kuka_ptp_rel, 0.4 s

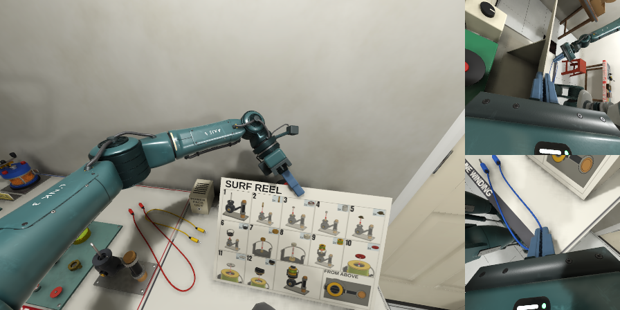R joints 67 101 -134 122 -11 10 -136, 205 -314 17, 37 56 -74, 84 -54 0, 2. L joints 83 10 -84 65 -51 73 -32, 467 -106 257, -39 -66 -65, -87 2 50, 3. Torso joints 444. Base. Camera 117 13 590, 82 12 -56, 15 -99 0

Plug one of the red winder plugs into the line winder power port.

R: PTP_REL {A1 -20.48, A2 6.97, A3 26.38, A4 8.01, A5 -12.22, A6 3.95, A7 16.15}
R: GRIP(0.0)
L: PTP_REL {A1 0.00, A2 0.03, A3 0.00, A4 0.05, A5 -0.01, A6 -0.02, A7 0.01}
L: GRIP(0.0)
